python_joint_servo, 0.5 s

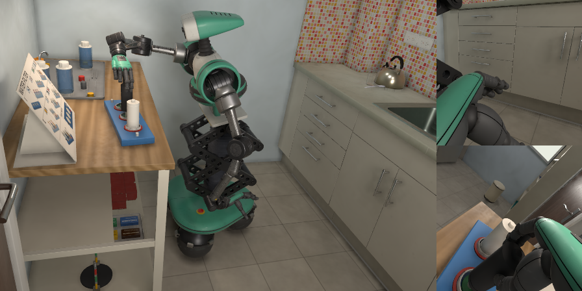R joints 113 6 -76 74 118 -60 -32, 483 211 1002, -3 25 -97, -13 96 26, 42, tips 15 18 124, 24 74 125, 6 75 125, -10 42 56, -22 42 51. L joints -7 35 -39 60 59 -100 -125, -112 351 433, -77 32 -55, 60 63 -48, 96, tips 15 12 123, 21 -106 124, 4 -106 125, -13 -107 122, -28 -104 102. Torso joints 130. Base. Camera 589 1657 1532, -31 -83 -47, -95 28 12
right.servo_j([1.967, 0.099, -1.319, 1.294, 2.051, -1.055, -0.554])
right.gripper.move(0.042)
right.move_thumb(0.015, 0.018, 0.124)
right.move_index(0.024, 0.074, 0.125)
right.move_middle(0.006, 0.075, 0.125)
right.move_ring(-0.010, 0.042, 0.056)
right.move_little(-0.022, 0.042, 0.051)
left.servo_j([-0.127, 0.614, -0.675, 1.053, 1.030, -1.740, -2.177])
left.gripper.move(0.096)
left.move_thumb(0.015, 0.012, 0.123)
left.move_index(0.021, -0.106, 0.124)
left.move_middle(0.004, -0.106, 0.125)
left.move_ring(-0.013, -0.107, 0.122)
left.move_little(-0.028, -0.104, 0.102)
torso.move(0.130)
base.move(0.000, 0.000, 0.000)

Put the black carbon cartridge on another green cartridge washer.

right.servo_j([1.928, 0.104, -1.350, 1.333, 2.006, -1.023, -0.546])
right.gripper.move(0.027)
right.move_thumb(0.016, 0.039, 0.120)
right.move_index(0.023, 0.063, 0.124)
right.move_middle(0.005, 0.063, 0.122)
right.move_ring(-0.011, 0.042, 0.056)
right.move_little(-0.021, 0.041, 0.052)
